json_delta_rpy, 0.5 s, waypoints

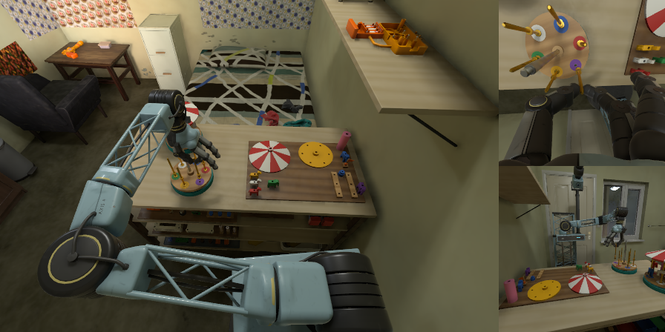R 591 383 218, -2 -9 -100, -17 -98 9, 2, tips 0 -15 176, 30 94 176, 0 11 178, -30 95 176. Camera 15 198 901, 61 -5 -79, -8 -100 0

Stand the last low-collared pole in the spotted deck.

{"arm": {"position": {"x": 3.0, "y": 5.8, "z": -17.9}, "rotation": {"roll": 0.6, "pitch": -0.2, "yaw": -0.3}, "grip": 0.00, "thumb": {"thumb_x": 0.0, "thumb_y": 7.6, "thumb_z": -3.6}, "middle": {"middle_x": 0.0, "middle_y": -13.2, "middle_z": -6.2}, "ring": {"ring_x": 0.0, "ring_y": 0.2, "ring_z": -0.1}}}
